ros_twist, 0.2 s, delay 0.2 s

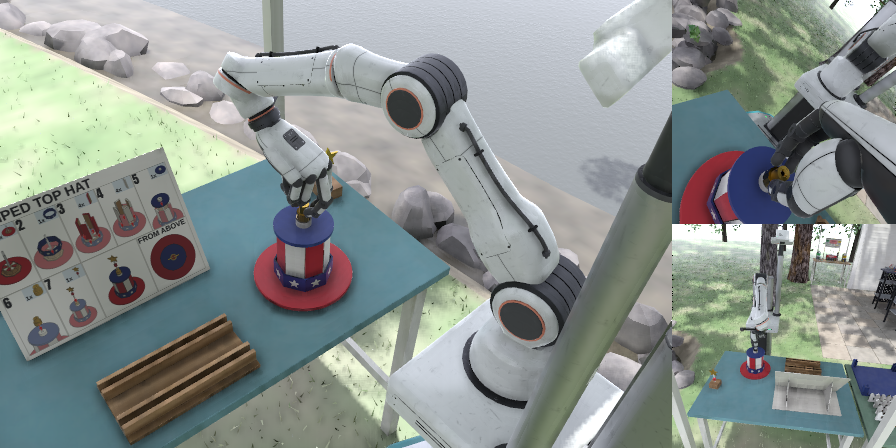R 582 41 1019, 0 1 -100, -95 -30 0, 18, tips 20 47 176, 34 86 178, 8 86 177, -14 61 79, -31 59 72. Base. Camera -168 661 1857, 53 -51 -68, -66 -75 4

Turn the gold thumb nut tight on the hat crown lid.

twist: {linear: {x: 0.000, y: 0.002, z: 0.002}, angular: {x: 0.03, y: -0.02, z: 2.11}}
gripper: {position: 0.030}
thumb: {thumb_x: 0.004, thumb_y: -0.006, thumb_z: 0.000}
index: {index_x: 0.000, index_y: 0.000, index_z: 0.000}
middle: {middle_x: 0.005, middle_y: -0.009, middle_z: 0.000}
ring: {ring_x: 0.001, ring_y: -0.010, ring_z: 0.028}
little: {little_x: 0.003, little_y: -0.009, little_z: 0.017}
cmd_vel: {linear: {x: 0.000, y: 0.000}, angular: {z: 0.00}}
